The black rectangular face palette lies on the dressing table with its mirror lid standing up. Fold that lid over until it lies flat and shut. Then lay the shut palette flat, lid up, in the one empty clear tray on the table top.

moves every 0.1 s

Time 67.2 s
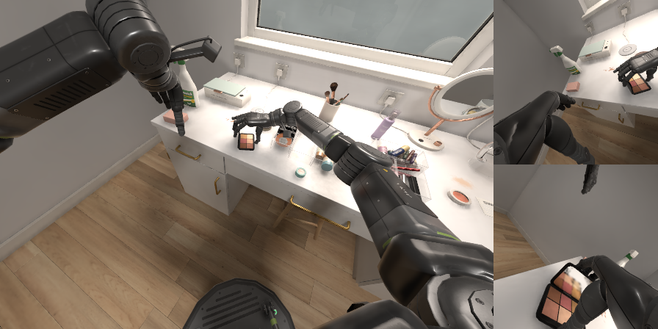C550 R500613385452587509413451503087t515479618i528580626m503581624r484579622l470613596e574573312 L459561340500600500529500404096t515512623i521394624m504394625r487393622l472396602e402537274

Ri494486498m501486496r502486497
Ri494486497m500487495r502486496
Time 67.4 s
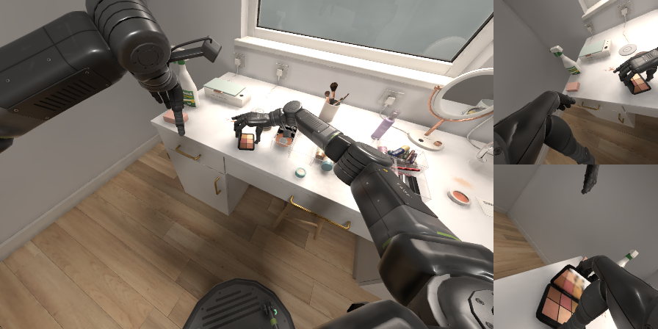C550 R500613385452587509413451503077t515479618i525570626m504572621r485570621l471613596e574573312 L459561340500600500529500404096t515512623i521394624m504394625r487393622l472396602e402537274

Ri496486496m500488496r502486495
Ri498486495m500489496r502487495
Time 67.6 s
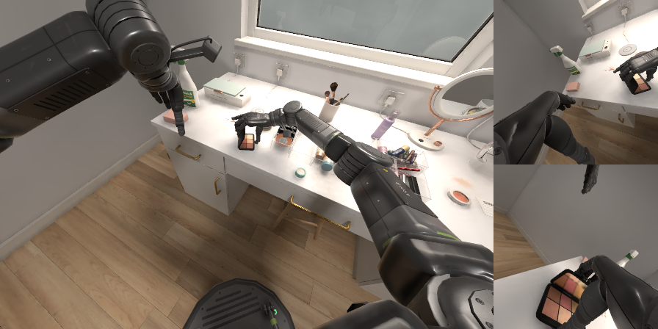C550 R500613385452587509413451503067t515479618i522559623m504563618r487560617l472613596e574573312 L459561340500600500529500404096t515512623i521394624m504394625r487393622l472396602e402537274

Ri499493500m500493501r501492499
Ri499493500m500493501r501493501
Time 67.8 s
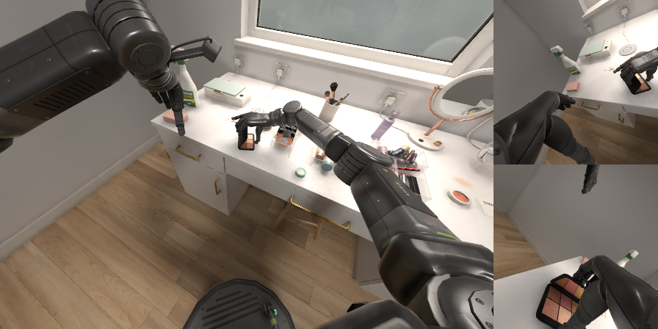C550 R500613385452587509413451503062t515479618i521555622m504558618r488554616l472613596e574573312 L459561340500600500529500404096t515512623i521394624m504394625r487393622l472396602e402537274

Ri500493500m501493501r501493500
Ri500492499m501493501r501493500
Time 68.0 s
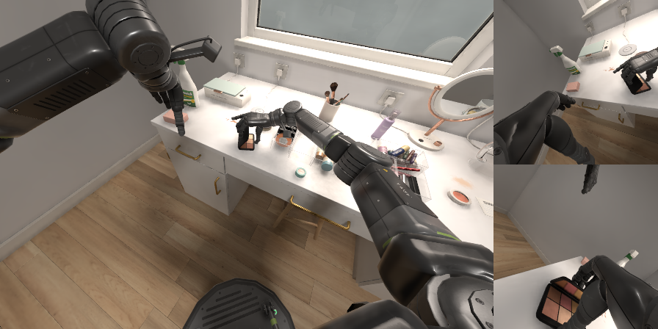C550 R500613385452587509413451503058t515479618i521550622m504553618r488550617l472613596e574573312 L459561340500600500529500404096t515512623i521394624m504394625r487393622l472396602e402537274

Ri500492498m501493500
Ri499491497m500496501r500499500
